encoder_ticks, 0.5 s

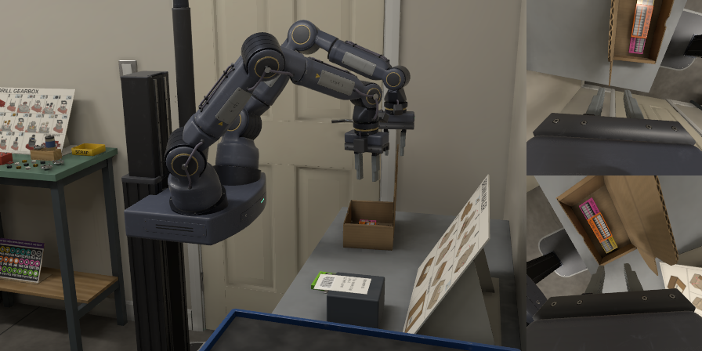R joints -17 44 14 82 -30 65 -30, 509 -14 205, 4 4 -100, 95 -30 3, 35. L joints -9 37 -9 77 -16 68 -76, 549 229 217, 0 0 -100, -99 -11 0, 35. Torso joints 540. Base. Camera 775 -1660 684, -31 91 -28, 95 32 -3
1852,2547,2210,2977,1711,2792,1707,35,1946,2465,1942,2920,1868,2826,1180,35,540,0,0,2048

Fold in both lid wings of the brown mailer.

1928,2640,2246,2748,1673,2941,1336,35,1939,2481,1946,2899,1868,2834,1185,35,540,0,0,2048
